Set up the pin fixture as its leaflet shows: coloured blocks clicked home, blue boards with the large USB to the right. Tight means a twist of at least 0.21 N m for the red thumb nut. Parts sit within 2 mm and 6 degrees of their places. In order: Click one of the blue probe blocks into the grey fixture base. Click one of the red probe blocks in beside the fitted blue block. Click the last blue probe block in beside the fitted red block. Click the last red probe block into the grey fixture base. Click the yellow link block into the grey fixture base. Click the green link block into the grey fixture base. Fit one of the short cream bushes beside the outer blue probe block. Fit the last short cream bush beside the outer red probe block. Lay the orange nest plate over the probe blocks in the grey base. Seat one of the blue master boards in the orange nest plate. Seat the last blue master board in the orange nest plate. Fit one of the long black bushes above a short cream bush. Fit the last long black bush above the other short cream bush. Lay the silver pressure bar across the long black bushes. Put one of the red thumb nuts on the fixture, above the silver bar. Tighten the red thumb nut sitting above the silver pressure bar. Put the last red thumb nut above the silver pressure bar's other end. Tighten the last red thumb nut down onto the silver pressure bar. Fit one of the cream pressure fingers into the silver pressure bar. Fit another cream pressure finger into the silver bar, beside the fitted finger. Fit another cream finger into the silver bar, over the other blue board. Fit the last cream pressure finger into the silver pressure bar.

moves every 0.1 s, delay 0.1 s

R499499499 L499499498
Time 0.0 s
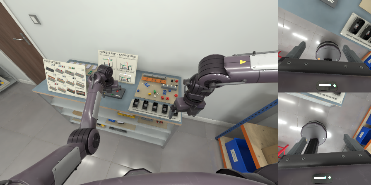C549 R556621315500600500600500510110e611517279 L456647368500600500599500510110e451606280 E494549

B502500502
B507499509
B514499518
B521499527
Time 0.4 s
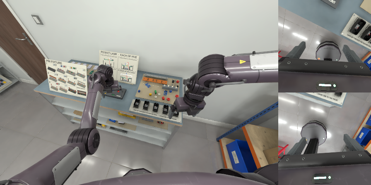C549 R555620316500600500600500510110e612517279 L456647369500600500599500510110e451607281 E494549

B527499535
R498500501 B533498543
B537498549
B541499553
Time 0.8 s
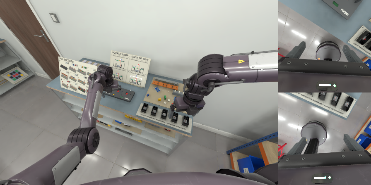C549 R555621315500600500600500510110e611517279 L456647369500600500599500510110e450606281 E494549

B544499557
B546499560
B547499562
B547499561
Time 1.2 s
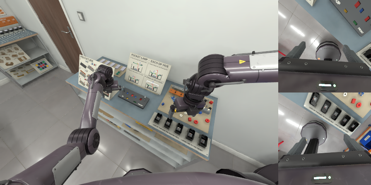C549 R555621315500600500600500510110e611517279 L455647368500600500599500510110e450606280 E494549

B546499560
B544499557
B541498553
B537498548
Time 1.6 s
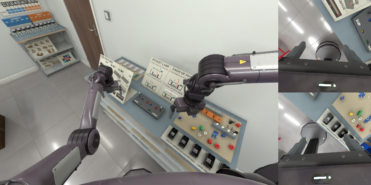C549 R555621315500600500600500510110e613517274 L456647368500600500599500510110e452607278 E494549

B531499541
B525499534
B520499526
B514499517
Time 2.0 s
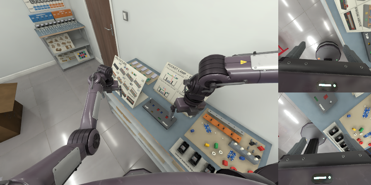C549 R556621314500600500600500510110e612517275 L456647367500600500599500510110e452607278 E494549

B506499508
hold
hold
hold
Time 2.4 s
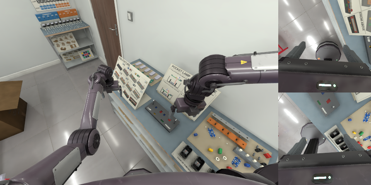C549 R556620314500600500600500510110e612517278 L456647368500600500599500510110e451607280 E494549

hold
hold
R499501500 L499501500
R499505498e499505502 L500505498e499504502
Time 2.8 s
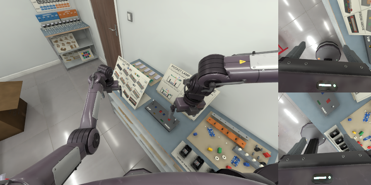C549 R556621315500600500600500510110e611517279 L456647368500600500599500510110e451606280 E494549

R499511497e499513502 L500512497e499512502
R500518498e498519502 L499519497e499517502
R500524499e497522504 L499524499e498519502
R499526499e497522505 L499525499e497519502
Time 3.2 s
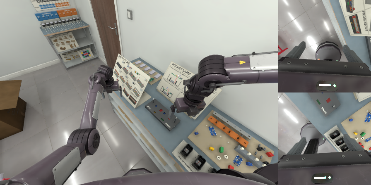C549 R556622315500600500600500510110e611518280 L456648368500600500599500510110e450607280 E494549

R498522499e498521503 L499522499e498518502
R499519499e498520502 L499519499e499518502
R500518498e499520501 L499518498e499518503
R500518498e498520501 L499518498e499518503
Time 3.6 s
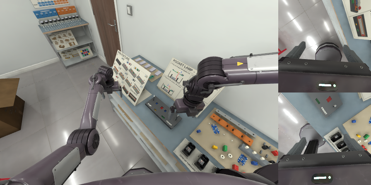C549 R556623315500600500600500510110e611517280 L456649368500600500599500510110e450606280 E494549

R499518499e498520502 L500518499e499518503
R499515499e498519501 L499515499e500518503
R499508499e499513500 L499508499e500512503
hold
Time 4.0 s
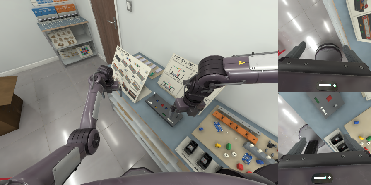C549 R556621315500600500600500510110e612517279 L456647368500600500599500510110e451607280 E494549

hold
hold
hold
hold
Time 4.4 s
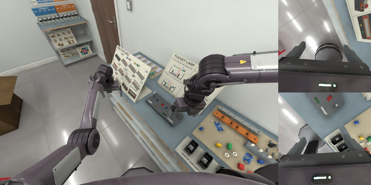C549 R556621315500600500600500510110e612517279 L456647368500600500599500510110e451607280 E494549

E490501
E466502
E433504
E402506
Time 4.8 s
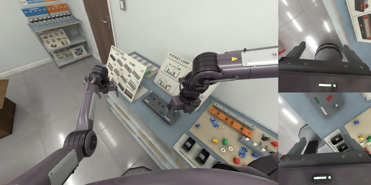C549 R549621319500600500598500518110e608517287 L445647364500600500598500518110e447606276 E490549

E383508
E380508
E395507
E426505
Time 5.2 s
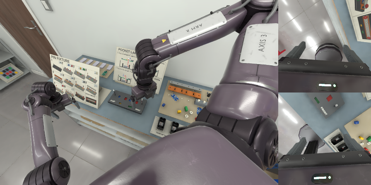C551 R502620331500600500579500562110e569517330 L390647323500600500579500562110e432606245 E462551

hold
hold
hold
hold
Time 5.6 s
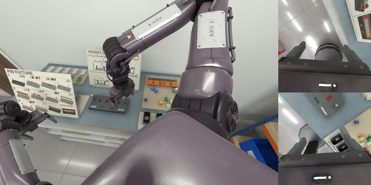C552 R483620329500600500566500576110e549516342 L374646299500600500565500576110e431606232 E451552

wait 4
R501499501
R503498505501501500500
R504497509502502500500e503497498
R506496512503503501500e505496496
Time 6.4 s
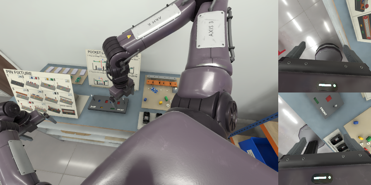C552 R484619331500600501566500575110e550516341 L374646299500600500565500576110e431606232 E451552

R509496516503503501500e508497496
R511496519503504500500e510497496
R513495522504505500500e511497495
R515494524504505501500e514498494
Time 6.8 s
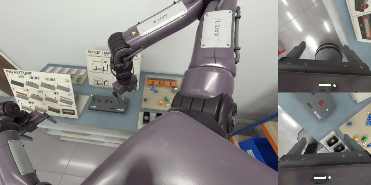C552 R487618338499600504569498572110e554515340 L374646299500600500565500576110e431606232 E451552

R517494525504505501500e516499494
R519495526504506501500e517500494
R521495526504506501500e518501493
R523496525503506501500e519503492
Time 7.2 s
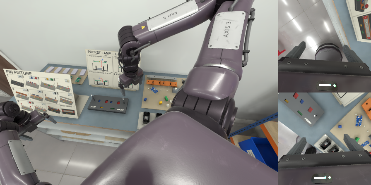C552 R495616351498599510576495565110e565516336 L374646299500600500565500576110e431606232 E451552

R525498523503506501500e519505492
R526500521502506501500e520507493
R526502518501506501500
R526505515501505501500
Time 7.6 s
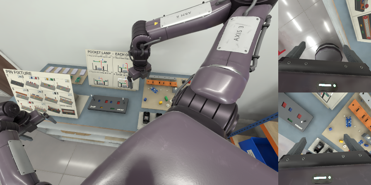C552 R506616361497599513582495558110e575520332 L374646299500600500565500576110e431606232 E451552

R524507512500504501500e519514494
R522510509499503501500e518519496
R519513505499502501500e515522498
R516516502498501501500e513523499
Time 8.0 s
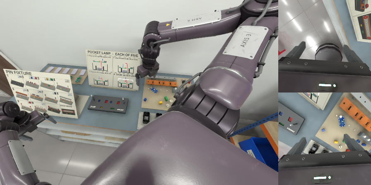C552 R515619366496599513585497553110e581524329 L374646299500600500565500576110e430606232 E451552

R513517500497500501500e512524500
R509519497497499501500e509526502
R505519496497498501500e506525503
R502520494497496501500e503526504
